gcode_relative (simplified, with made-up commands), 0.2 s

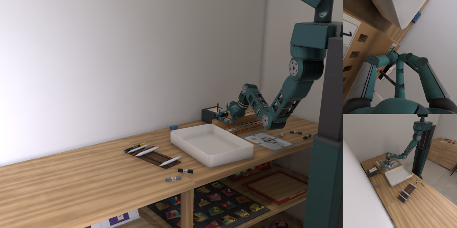R 675 -91 96, 85 26 -46, 44 13 89, 3, tips 0 -15 152, 7 4 152, -7 4 152. Base. Camera -879 1284 747, 79 -54 -30, -56 -83 0

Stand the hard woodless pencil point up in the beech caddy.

G91 G1 X0.0 Y0.0 Z0.0 A0.0 B0.0 C0.0 S13.5
M100 (index) 19.0 11.4 8.1
M100 (middle) -19.0 10.7 7.9
